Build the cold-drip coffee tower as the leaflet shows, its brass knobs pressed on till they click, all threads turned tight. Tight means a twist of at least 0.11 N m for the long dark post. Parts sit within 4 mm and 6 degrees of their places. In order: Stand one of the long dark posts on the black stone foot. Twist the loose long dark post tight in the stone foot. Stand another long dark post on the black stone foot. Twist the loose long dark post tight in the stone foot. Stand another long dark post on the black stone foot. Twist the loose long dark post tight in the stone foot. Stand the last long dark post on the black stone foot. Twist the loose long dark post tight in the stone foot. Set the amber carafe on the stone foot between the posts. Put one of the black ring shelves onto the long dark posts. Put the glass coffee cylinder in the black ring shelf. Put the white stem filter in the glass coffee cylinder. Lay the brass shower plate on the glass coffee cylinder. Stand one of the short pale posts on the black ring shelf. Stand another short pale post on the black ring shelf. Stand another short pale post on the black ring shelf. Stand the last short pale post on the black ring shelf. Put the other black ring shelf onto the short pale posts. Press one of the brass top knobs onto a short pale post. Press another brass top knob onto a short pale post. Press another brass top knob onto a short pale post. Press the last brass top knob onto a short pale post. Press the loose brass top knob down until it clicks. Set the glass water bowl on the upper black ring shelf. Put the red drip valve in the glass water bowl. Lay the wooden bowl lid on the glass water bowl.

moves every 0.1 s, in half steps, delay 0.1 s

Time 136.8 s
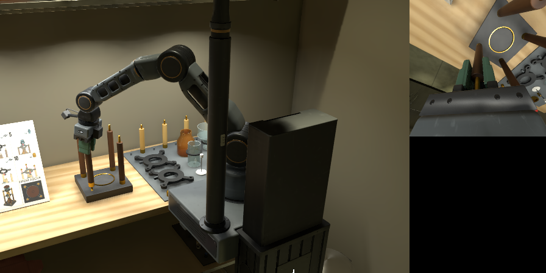C524 R399672594483598506529499596021e481587570

hold
hold
R502502500
R502504500
R500508500
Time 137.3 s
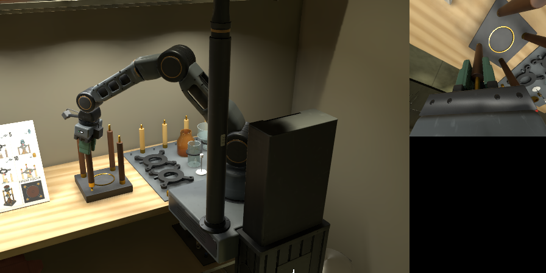C524 R400673594483598506529499596021e481587570

R500510500
R500510500
R500510500
R502512500
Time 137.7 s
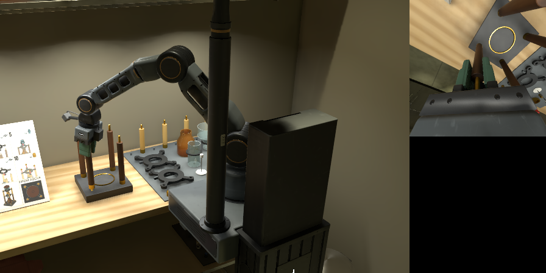C524 R399675594483598506529500596021e481587570

R502510500
R500510500
R502514500
R502516500
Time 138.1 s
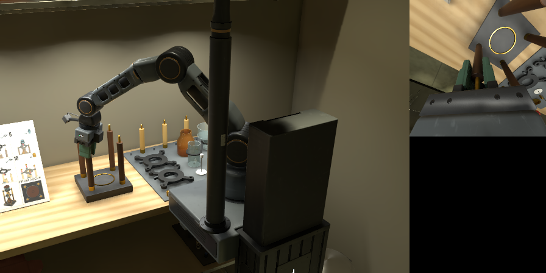C524 R399676594483598506529500596021e480588571

R500500500
hold
hold
hold
